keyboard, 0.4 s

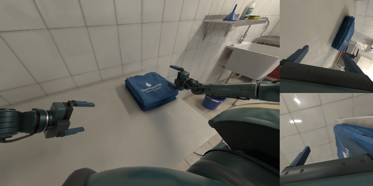R 209 342 594, -48 11 87, 5 99 -9, 110. L -227 349 256, 52 64 57, 43 -77 47, 110. Base. Head -28 40. Camera 1298, 0 64 77, 100 0 0

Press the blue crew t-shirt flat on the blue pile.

R> d3 r23 w7
